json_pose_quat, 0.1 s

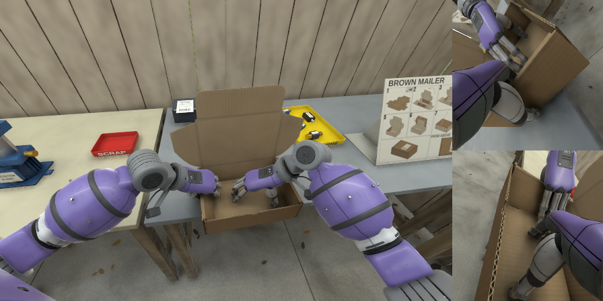R 492 45 795, 0 2 -100, -17 99 2, 96, tips 15 -9 123, 21 105 124, 4 107 125, -12 107 122. L 461 197 803, 30 16 -94, -48 88 0, 35, tips 20 -32 125, 22 -92 128, 4 -73 127, -13 -68 122. Base. Head 19 42. Camera 178 26 1274, 70 24 -67, 33 -95 0
{"right": {"position": [0.492, 0.045, 0.795], "rotation": [0.003, -0.084, 0.996, 0.011], "gripper": 0.096, "thumb": [0.015, -0.009, 0.123], "index": [0.021, 0.105, 0.124], "middle": [0.004, 0.107, 0.125], "ring": [-0.012, 0.107, 0.122]}, "left": {"position": [0.461, 0.197, 0.803], "rotation": [0.168, -0.244, 0.954, 0.042], "gripper": 0.035, "thumb": [0.020, -0.032, 0.125], "index": [0.022, -0.092, 0.128], "middle": [0.004, -0.073, 0.127], "ring": [-0.013, -0.068, 0.122]}, "base": [0.000, 0.000, 0.000], "head": [0.332, 0.736]}

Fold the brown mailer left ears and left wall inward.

{"right": {"position": [0.492, 0.043, 0.789], "rotation": [0.001, -0.084, 0.996, 0.004], "thumb": [0.016, -0.008, 0.123], "index": [0.021, 0.106, 0.124], "middle": [0.004, 0.104, 0.126]}, "left": {"position": [0.461, 0.199, 0.801], "rotation": [0.168, -0.247, 0.953, 0.044], "gripper": 0.018, "thumb": [0.017, -0.038, 0.122], "index": [0.022, -0.092, 0.127], "middle": [0.004, -0.069, 0.127], "ring": [-0.011, -0.056, 0.118]}}
